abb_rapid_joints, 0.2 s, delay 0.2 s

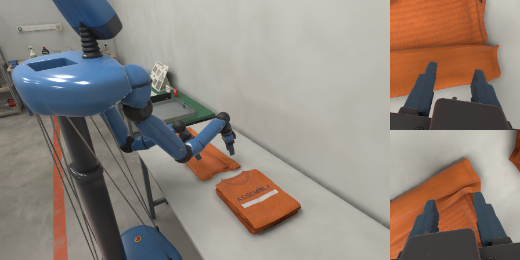R joints -3 27 84 -7 -100 31, 627 -215 117, 18 -10 -98, -50 -87 0, 48. L joints -44 11 105 -6 -92 13, 453 -115 119, 36 -21 -91, -50 -87 0, 47. Torso joints 700. Base. Camera -306 -1013 902, 57 68 -46, 75 -66 -5
T_ROB_R: MoveAbsJ [-2.8,26.9,83.8,-6.6,-100.3,30.7], vmax, fine, tool0;
T_ROB_R: g_MoveTo 47.5;
T_ROB_L: MoveAbsJ [-44.0,10.9,105.1,-5.6,-91.7,12.7], vmax, fine, tool0;
T_ROB_L: g_MoveTo 46.6;
Set_torso [700.1];
Set_base [0.0,0.0,0.0];

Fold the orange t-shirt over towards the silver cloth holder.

T_ROB_R: MoveAbsJ [-2.8,27.0,83.7,-6.6,-100.2,30.8], vmax, fine, tool0;
T_ROB_L: MoveAbsJ [-43.9,10.9,105.2,-5.5,-91.7,12.7], vmax, fine, tool0;
Set_base [-24.9,-89.6,6.9];
